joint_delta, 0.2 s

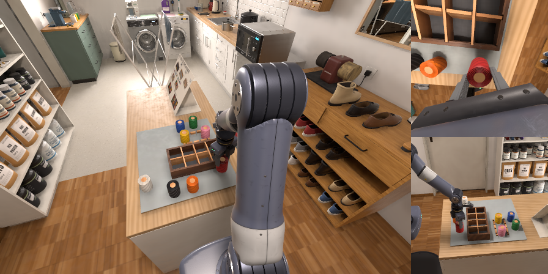R joints 12 32 98 0 49 -34, 456 -82 135, 0 0 -100, 39 -92 0, 51. Torso joints 580. Base. Camera 18 130 749, 68 -21 -70, -29 -96 0

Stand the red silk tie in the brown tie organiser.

R494527415500558439494 B500500500
